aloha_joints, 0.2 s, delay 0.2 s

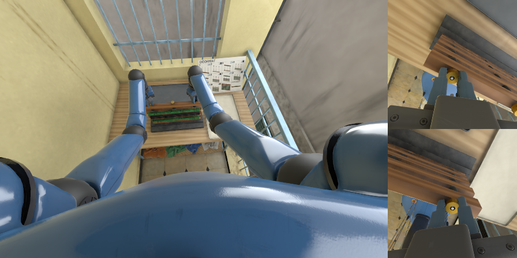R joints -14 42 56 0 -98 -18, 652 -68 287, 0 0 -100, 54 -84 0, 21. L joints 2 38 65 0 -102 18, 651 232 292, 1 0 -100, 34 -94 0, 20. Torso joints 843. Base. Camera 93 -6 988, 44 -4 -90, -10 -100 0
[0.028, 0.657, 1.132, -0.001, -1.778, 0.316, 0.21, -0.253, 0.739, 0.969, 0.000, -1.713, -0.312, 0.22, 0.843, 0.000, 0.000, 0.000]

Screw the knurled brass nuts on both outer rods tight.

[0.028, 0.659, 1.126, 0.003, -1.785, -0.572, 0.00, -0.252, 0.739, 0.971, 0.001, -1.709, 0.570, 0.00, 0.843, 0.000, 0.000, 0.000]
